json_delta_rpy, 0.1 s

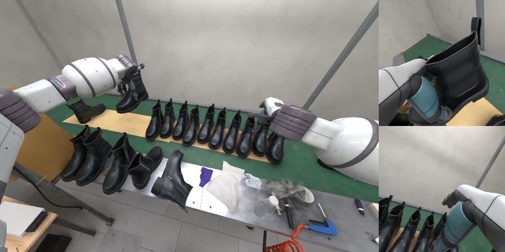R 638 -251 325, 47 0 -88, 83 -35 44, 119, tips 22 -14 152, 30 128 154, 6 130 154. L 832 507 274, 9 -6 -99, -36 -93 2, 64, tips 22 -16 153, 29 -98 155, 5 -101 155. Base. Head 8 42. Camera 128 12 694, 74 10 -67, 14 -99 0

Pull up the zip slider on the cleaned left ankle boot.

{"left": {"position": {"x": 2.9, "y": 3.6, "z": -21.7}, "rotation": {"roll": -0.1, "pitch": 0.0, "yaw": 2.8}, "grip": 0.41}}
